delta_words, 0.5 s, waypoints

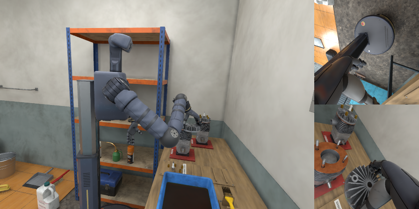R 245 325 991, 1 100 0, 91 -1 41, 96, tips 15 -18 121, 22 111 120, 4 111 124, -12 108 121, -28 103 103. L -133 483 1114, 42 40 -81, 60 -80 -9, 96, tips 15 12 123, 21 -106 124, 4 -106 125, -13 -107 122, -28 -104 102. Base. Camera 602, 1 18 98, 100 -5 0

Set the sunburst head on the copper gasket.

R left 37 up 23 away 29 tipaway 0t497531504i498469506m501475502r501488503l500500500 L right 0 B500500500
